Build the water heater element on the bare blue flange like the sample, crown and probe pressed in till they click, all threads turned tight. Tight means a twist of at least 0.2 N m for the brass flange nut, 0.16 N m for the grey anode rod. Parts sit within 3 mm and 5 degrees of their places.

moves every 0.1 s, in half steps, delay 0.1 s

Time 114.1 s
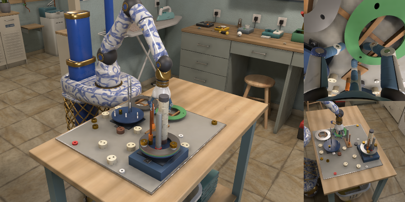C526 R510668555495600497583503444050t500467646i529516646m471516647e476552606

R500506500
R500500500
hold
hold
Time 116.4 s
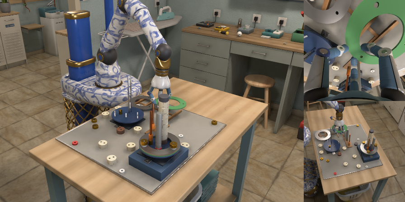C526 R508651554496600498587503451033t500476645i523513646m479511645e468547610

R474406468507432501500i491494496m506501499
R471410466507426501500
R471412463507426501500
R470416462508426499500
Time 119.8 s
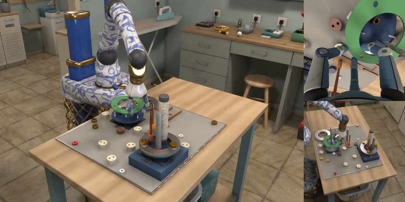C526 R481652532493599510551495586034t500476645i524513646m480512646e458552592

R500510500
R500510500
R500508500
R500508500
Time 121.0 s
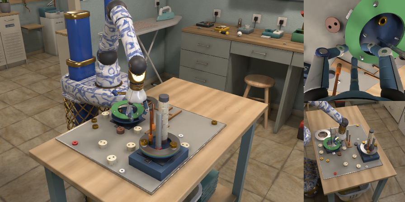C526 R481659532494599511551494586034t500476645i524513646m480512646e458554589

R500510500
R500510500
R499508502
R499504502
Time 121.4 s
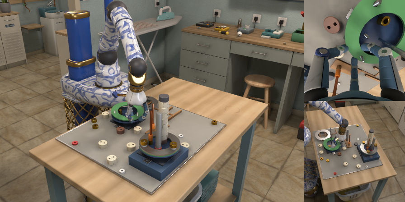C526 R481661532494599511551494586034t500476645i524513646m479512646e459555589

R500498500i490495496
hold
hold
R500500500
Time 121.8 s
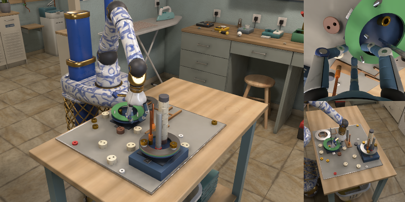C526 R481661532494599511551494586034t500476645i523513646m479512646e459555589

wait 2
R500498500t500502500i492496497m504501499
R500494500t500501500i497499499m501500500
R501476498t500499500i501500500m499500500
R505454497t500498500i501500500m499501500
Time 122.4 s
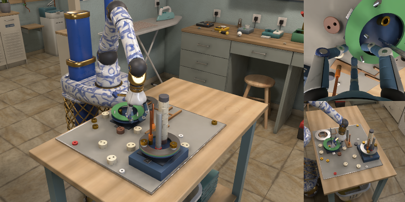C526 R481659532494599511551494586035t500475646i525513646m479512646e458554589

R519438505497504500500t500498500i501501500m498502500
R533432520497508500500t500495500i503502500m495504500
R536436551496510499500t500495500m494503500
R531444575497512497500t500496501i502502500m495502501
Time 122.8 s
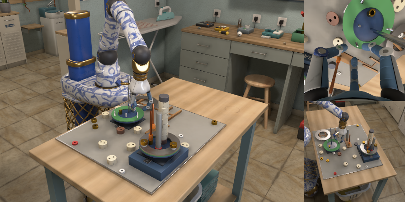C526 R487645537495600508555496583043t500470646i527515646m475515646e457548598

R523466595495510496500t500497501m497501501
R518494603495508496500
R510518607495508496500
R505532600495508496500
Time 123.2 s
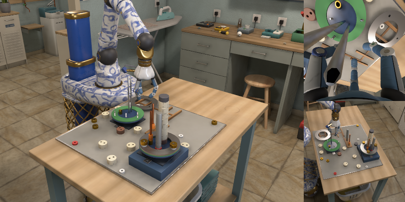C526 R491643559498600504561498579048t500468646i527516646m472516647e452541615

R502534582495506496500
R500526560497504497500
R500514531
R499504510
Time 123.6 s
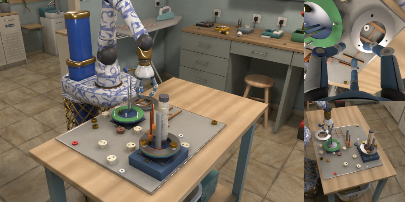C526 R491648572500600501563499577048t500468646i527516646m472516647e449539622

hold
hold
Rt500497501i503502501m498502501
Rt500485504i513507504m487508503
Rt500469504i528516504m472516503
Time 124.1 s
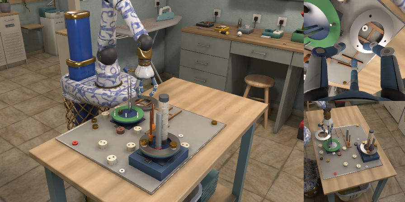C526 R491648572500600501563499577049t500467647i528516646m472516647e449539623

Rt500462501i536521500m463521500
Rt500468497i531518497m469518497
Rt500479496i519511496
Rt500490497
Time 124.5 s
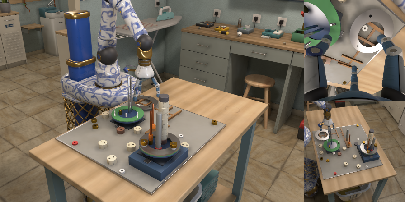C526 R491648572500600501563499577137t500424649i567538649m433538649e449539622

hold
hold
R497516531498504499500
R496530564
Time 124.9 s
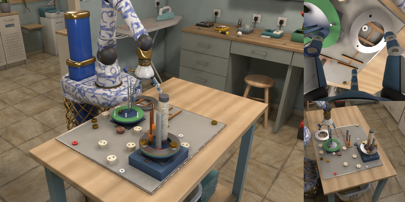C526 R491648572500600501563499577142t500418647i571541647m429541647e449539622

R493534575500504500500
R490534568500504500500
R494522539
R497506513
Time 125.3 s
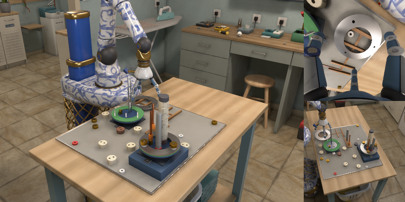C526 R489656586501600500566499575142t500418647i571541647m429541647e446538628

R500500500
hold
R500504500
R501532498500502500500
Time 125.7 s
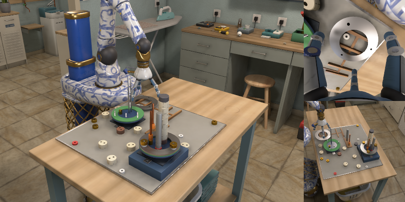C526 R489657588501600501566499575142t500418647i571541647m429541647e446538628

R501560498
R501560498
R500542500500500500500
R499522502
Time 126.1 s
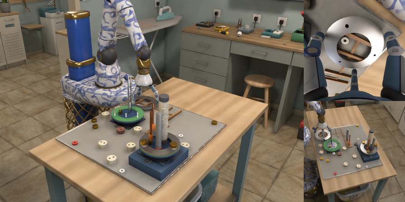C526 R489666588501600501567499574142t500417647i571541647m429541647e452539621

hold
Rt500502500i498499500
Rt500503501m503498501
Rt500507503i492496503m508495503
Rt500516505i479488506m521488506
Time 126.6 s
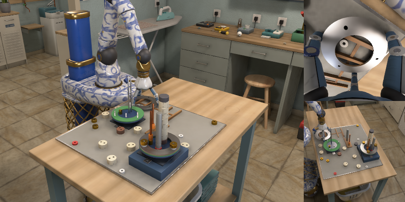C526 R489669588501600501567499574142t500417646i572542646m428541646e454540619

Rt500527506i465480507m534480507
Rt500530506i461477506m539478506
Rm538478506
hold
hold
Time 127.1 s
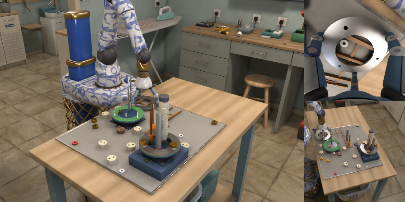C526 R489669588500600501567499574142t500420647i570541646m430541647e454540619

R500500500
R501496498
R501494498
R500492500
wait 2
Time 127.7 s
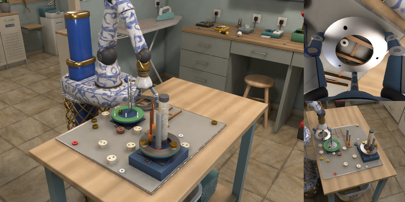C526 R489668588501600501567499574142t500420647i570540647m430541647e453540620

R500496500
hold
R500498500500502500500
R500498500500510500500i462479506m537477506
R500498500500518500500
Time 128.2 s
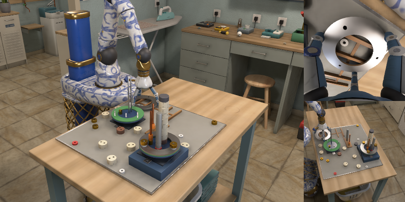C526 R489668588500600501569499572142t500419647i570539647m430541647e453540620

R500498500500520500500
R500498500500520500500
R500502500500514500500
R499506502501506498500
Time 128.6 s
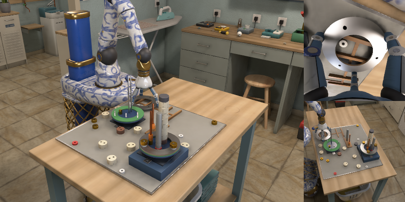C526 R489668588500600501578500563142t500419647i569539647m430540647e454540620

R499506502501502498500
hold
hold
R500500500500500500500
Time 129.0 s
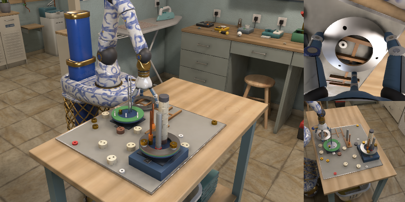C526 R489669588500600500579500561142t500419647i569539647m430540647e454540620

hold
hold
hold
Rt500524505i468483506m532480506
Rt500510503i487493504m513492505
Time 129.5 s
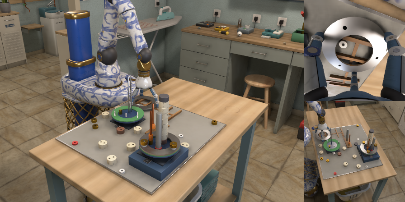C526 R489669588499600500579501561142t500419647i569539647m429540647e454540620

Rt500499500i501500500m500500501
Rm500501500
Rm501500500
Rt500502501i498499501
Rm502499501
R500498500t500503501
R500480500501500498500i497499501m503498501
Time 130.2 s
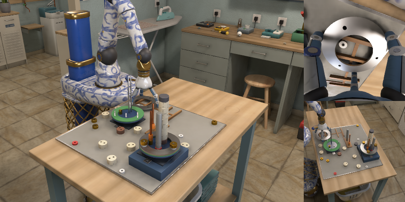C526 R489669588500600500579500561142t500416646i572540646m428542646e454540620

R500460500t500504501
R500454500501500498500i497499501m503498501
R501462498t500501500i500501500m500500501
R501478498t500498500i501501500m499501500
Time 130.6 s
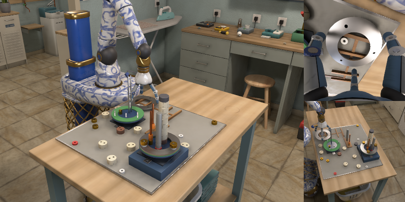C526 R489661588501600501579499561142t500421647i569539647m431540647e448538626

Rt500498499i502501499
hold
R500500500
Rt500499500
R500498500500512500500
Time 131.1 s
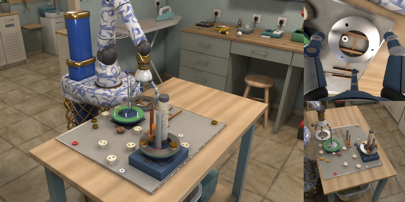C526 R489659588500600501579499561142t500419647i571541647m430540647e448538626

R500496500500530500500
R500492500500546500500
R500490500499556502500
R500490500499552502500
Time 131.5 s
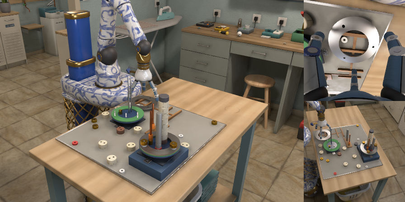C526 R489658588501600501592499539142t500418647i571541646m430541647e447538627

R500492500500542500500
R500496500500524500500
R500498500500508500500
hold
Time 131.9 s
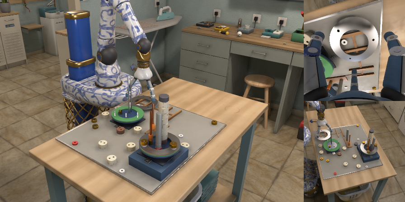C526 R489657588501600501599499514142t500418647i571541646m430541647e446538628

R500500500
R500502500
R500526500498498499500
R501556498498494499500
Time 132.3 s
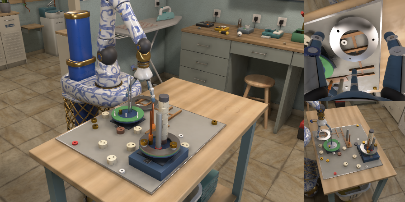C526 R489659588501600500599499514142t500418647i571541646m430541647e448538627

R501562498500494500500
R500546500500496500500
R499526502
hold
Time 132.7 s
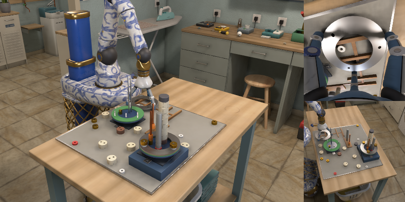C526 R489669587501600500598499518142t500416646i572541646m428541646e454540620

Rt500502500
hold
Rt500504502i496498502m504498502
Rt500514505i482490506m518490506
Rt500525506i468482507m532482507
Rt500530506i461478506m539478506
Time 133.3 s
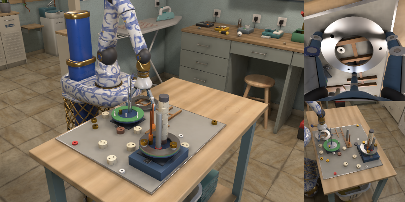C526 R489669588501600500598499518142t500418647i570540647m430541647e454540620

Ri462478505
hold
Rt500529505
Ri463478505
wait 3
R501496498
R501494498
R500492500
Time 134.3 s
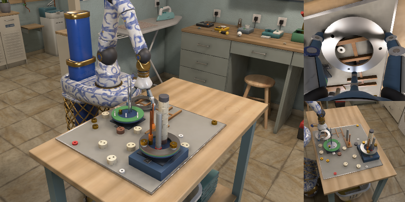C526 R489669587501600500598499518142t500420647i569540647m431540647e454540620

hold
R500494500
hold
hold
R499486502
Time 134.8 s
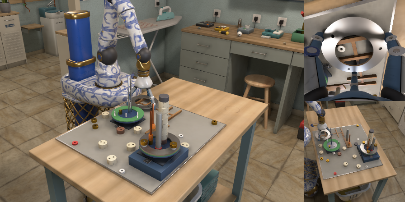C526 R490668587501600500598499518142t500420647i569540647m431540647e454540620

R499472502
R500454500
R500442500
R497430497500498500500
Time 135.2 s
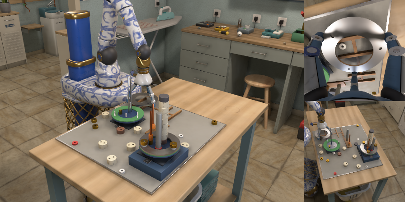C526 R489661588501600500598499518142t500420647i569540647m431540647e448538626

R495424493
R493422489500496500500
R492422485500492500500
R487422478500488500500
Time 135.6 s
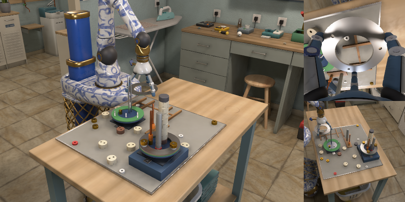C526 R488645586501600500598499520142t500420647i569540647m431540647e439537635

R483426473500486500500
R480430468500486500500
R478432464502484501500
R480434462502482501500
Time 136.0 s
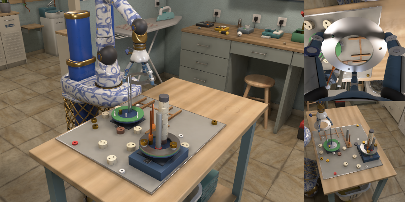C526 R484629580502600500595498531142t500420647i569540647m431540647e435537639

R479438456499482502500
R477444450499482502500
R476454444500482500500
R477470437500480500500
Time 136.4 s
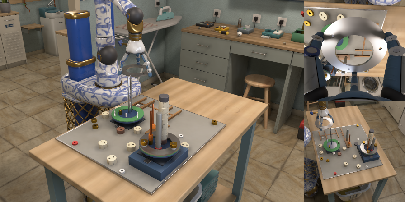C526 R480616570501600501590499544142t500421647i570541646m432540648e436537636

R475482424497480500500
R475496414498480499500t500516501i457472507m518488498
R479504438500482500500t500483495i512506494m480511493
R483504457499488502500t500481494i526515494m472516494
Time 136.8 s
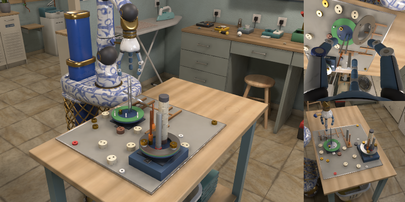C526 R475613557501600501583498555071t500448652i536520652m467519653e440537630

R491502477499494502500t500481495i527516495m471517495
hold
R500500503498500499500t500496500m493504499
Rt500498500
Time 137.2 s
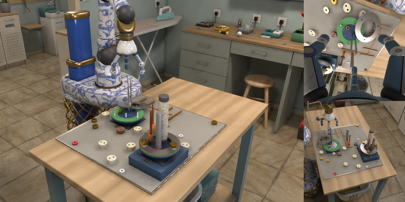C526 R472613551501600501580499560129t500427646i562536647m438536647e443538626

hold
Rt500502500i499499500m502499500
Rt500497500i504502500m497502500
R500498500t500492500i508505500m492504500
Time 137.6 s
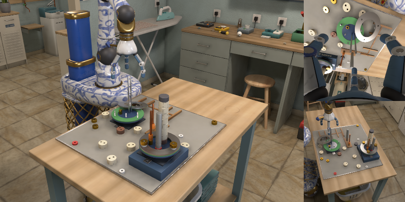C526 R473614551501600500580499560131t500426647i564537646m436537647e443537626

R500496500
R500496500m496502500
R500496500
R500494500
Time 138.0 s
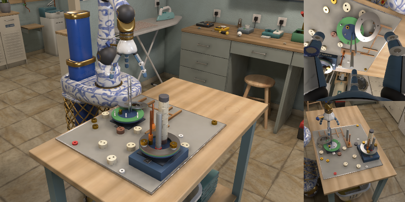C526 R473613551501600500580499560142t500418647i571541646m429541647e442537626

hold
hold
hold
B500505500
B500516500
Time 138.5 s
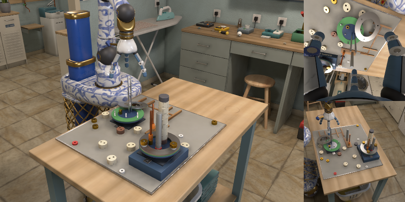C526 R473612551501600500580499560142t500418647i571541646m429541647e443537626

B500527500
B500533500
B500531500
B500521501
